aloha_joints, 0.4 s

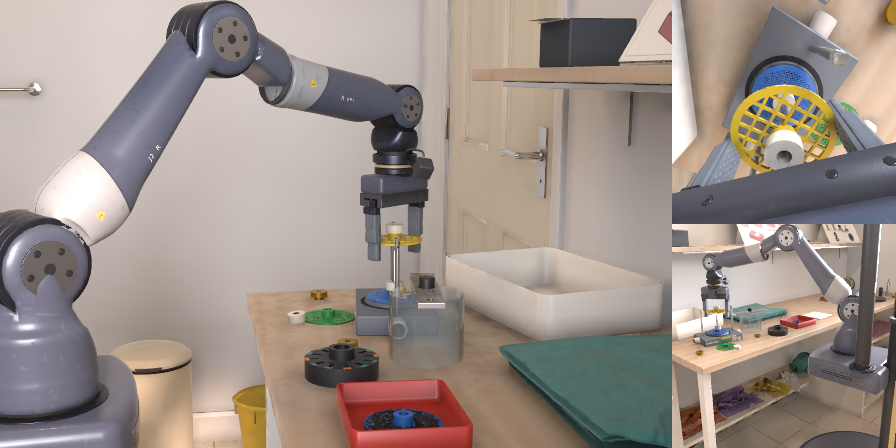R joints -25 49 52 0 78 84, 588 243 118, 1 0 -100, -86 -51 -1, 84. Torso joints 419. Camera 162 -1097 391, 24 96 -16, 97 -24 0
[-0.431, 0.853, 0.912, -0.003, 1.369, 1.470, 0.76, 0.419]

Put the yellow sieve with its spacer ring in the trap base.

[-0.431, 0.863, 0.928, -0.003, 1.343, 1.471, 0.67, 0.419]
